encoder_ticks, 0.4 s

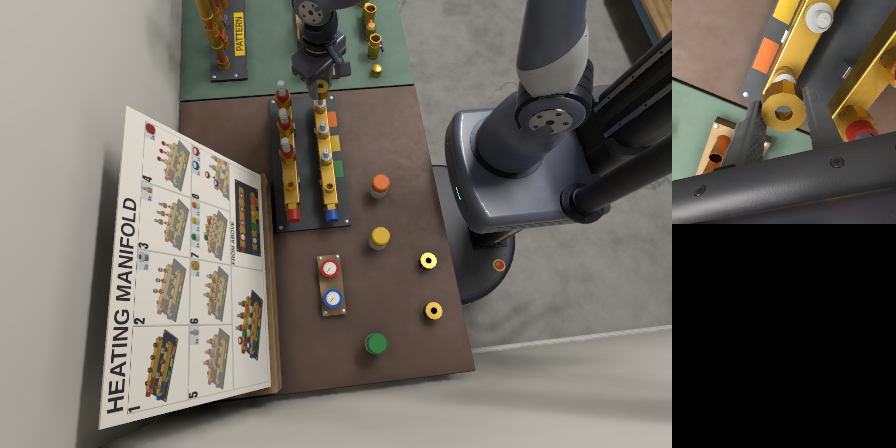R joints 22 35 93 0 52 -155, 459 -166 134, -1 0 -100, 74 67 -1, 34. Torso joints 519. Base. Camera 507 369 801, -6 -31 -95, -99 12 3
2303,2451,3101,2043,2645,290,34,519,0,0,2048

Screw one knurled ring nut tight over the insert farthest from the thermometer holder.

2303,2471,3109,2042,2617,291,25,519,0,0,2048
